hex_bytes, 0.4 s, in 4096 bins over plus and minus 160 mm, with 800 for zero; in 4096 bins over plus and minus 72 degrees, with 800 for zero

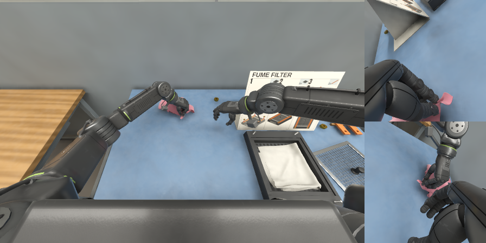R 172 429 303, 0 100 0, -82 0 58, 39, tips 13 14 104, 17 65 105, 3 65 105, -11 66 102, -23 67 92. L 3 541 430, 0 100 0, -99 0 -10, 0, tips 13 -29 106, 21 -40 105, 3 -42 106, -10 -38 102, -23 -40 92. Base. Head 0 55. Camera 582, 0 82 57, 100 0 0

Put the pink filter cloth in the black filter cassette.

80080080080080080085F8008008008008008008008008008008008008008008007FE801634800800800FFF800800800800800800800800800800800800800800800800800800800800
